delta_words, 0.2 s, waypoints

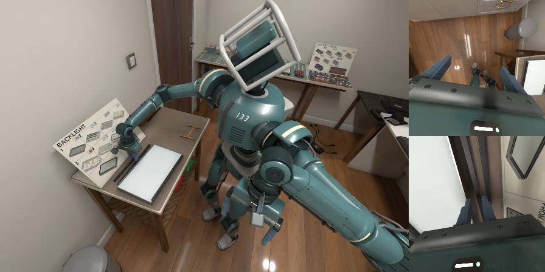R -352 827 667, 1 100 1, -94 0 33, 23. L 132 498 191, -14 97 -19, -79 0 61, 110. Base. Camera 884, 4 69 72, 100 -5 0

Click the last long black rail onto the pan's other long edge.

R left 2 down 16 away 1 tipaway 0 L right 0 B500500500
